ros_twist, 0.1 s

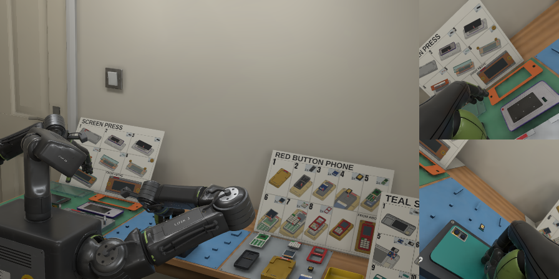R 415 -157 46, 17 0 -99, 99 0 17, 0, tips 21 44 80, 18 45 124, 6 44 75, -10 40 67, -22 39 59. L 472 235 147, 0 0 -100, -100 0 0, 96, tips 15 12 123, 21 -106 124, 4 -106 125, -13 -107 122, -28 -104 102. Base. Camera -855 -837 726, 89 39 -25, 41 -91 6

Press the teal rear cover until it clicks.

right_twist: {linear: {x: 0.003, y: 0.002, z: -0.035}, angular: {x: 0.00, y: 0.00, z: 0.00}}
right_gripper: {position: 0.000}
right_thumb: {thumb_x: 0.000, thumb_y: 0.000, thumb_z: 0.000}
right_index: {index_x: 0.000, index_y: 0.000, index_z: 0.000}
right_middle: {middle_x: 0.000, middle_y: 0.000, middle_z: 0.000}
right_ring: {ring_x: 0.000, ring_y: 0.000, ring_z: 0.000}
right_little: {little_x: 0.000, little_y: 0.000, little_z: 0.000}
left_twist: {linear: {x: 0.000, y: 0.000, z: 0.000}, angular: {x: 0.00, y: 0.00, z: 0.00}}
left_gripper: {position: 0.096}
left_thumb: {thumb_x: 0.000, thumb_y: 0.000, thumb_z: 0.000}
left_index: {index_x: 0.000, index_y: 0.000, index_z: 0.000}
left_middle: {middle_x: 0.000, middle_y: 0.000, middle_z: 0.000}
left_ring: {ring_x: 0.000, ring_y: 0.000, ring_z: 0.000}
left_little: {little_x: 0.000, little_y: 0.000, little_z: 0.000}
cmd_vel: {linear: {x: 0.000, y: 0.000}, angular: {z: 0.00}}
